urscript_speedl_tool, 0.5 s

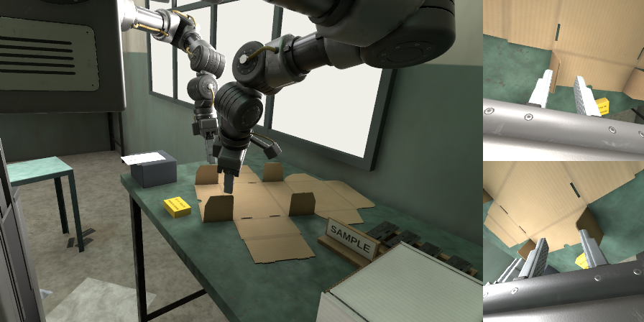R -8 267 632, -3 90 43, -17 41 -89, 49. L -74 281 817, 16 97 -15, 23 -19 -95, 34. Base. Camera 372, 2 33 95, 100 -6 0

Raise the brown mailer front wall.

speedl(in_tool([0.095, -0.047, -0.052, 0.04, 0.48, 1.52]), a=5) # right
rq_move(24) # right
speedl(in_tool([-0.044, -0.021, 0.070, 0.27, 0.54, 0.08]), a=5) # left
rq_move(176) # left
set_base([0.000, 0.000, 0.000])
